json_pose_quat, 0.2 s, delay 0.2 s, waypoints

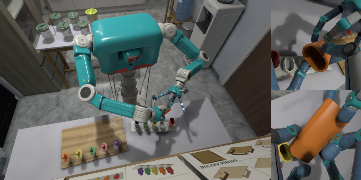R 506 74 967, -15 66 -74, 98 22 0, 39, tips 0 -38 123, 19 0 91, 0 15 125, -19 0 91. L 480 123 991, 62 -66 -42, 15 -43 89, 28, tips 0 21 123, 95 0 110, 0 -20 123, -96 0 108. Base. Camera 810 -175 1732, -55 16 -82, 28 96 0
{"right": {"position": [0.506, 0.074, 0.967], "rotation": [0.284, -0.581, -0.728, -0.226], "gripper": 0.039, "thumb": [0.000, -0.038, 0.123], "index": [0.019, 0.000, 0.091], "middle": [0.000, 0.015, 0.125], "ring": [-0.019, 0.000, 0.091]}, "left": {"position": [0.480, 0.123, 0.991], "rotation": [0.481, 0.809, 0.236, 0.243], "gripper": 0.028, "thumb": [0.000, 0.021, 0.123], "index": [0.095, 0.000, 0.110], "middle": [0.000, -0.020, 0.123], "ring": [-0.096, 0.000, 0.108]}, "base": [0.000, 0.000, 0.000]}

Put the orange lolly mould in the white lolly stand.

{"right": {"position": [0.506, 0.074, 0.968], "rotation": [0.282, -0.579, -0.730, -0.229], "gripper": 0.025, "thumb": [0.000, -0.036, 0.122], "middle": [0.000, 0.011, 0.124]}, "left": {"position": [0.479, 0.123, 0.991], "gripper": 0.009, "thumb": [0.000, 0.016, 0.123], "index": [0.097, 0.000, 0.108], "middle": [0.000, -0.013, 0.123], "ring": [-0.095, 0.000, 0.109]}, "base": [0.000, 0.000, -0.001]}
